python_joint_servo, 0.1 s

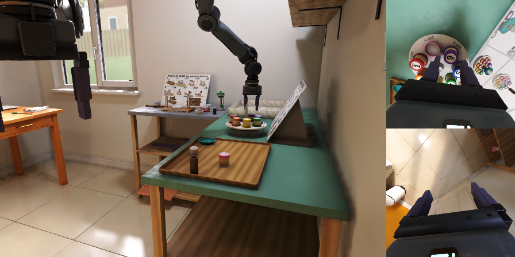R joints 6 2 21 93 -2 -99 -20, 442 -400 306, 0 0 -100, 0 100 0, 94. L joints -33 30 43 51 -51 -29 -46, 4 653 124, 0 0 -100, 73 68 0, 48. Torso joints 777. Base. Camera 834 -465 374, -74 62 -26, 65 76 -2
right.servo_j([0.108, 0.036, 0.374, 1.622, -0.035, -1.735, -0.341])
right.gripper.move(0.094)
left.servo_j([-0.584, 0.523, 0.747, 0.892, -0.890, -0.512, -0.800])
left.gripper.move(0.048)
torso.move(0.777)
base.move(0.000, 0.000, 0.000)

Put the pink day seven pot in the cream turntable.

right.servo_j([0.107, 0.037, 0.374, 1.623, -0.035, -1.736, -0.341])
left.servo_j([-0.697, 0.456, 0.838, 1.159, -1.013, -0.590, -0.672])
left.gripper.move(0.051)
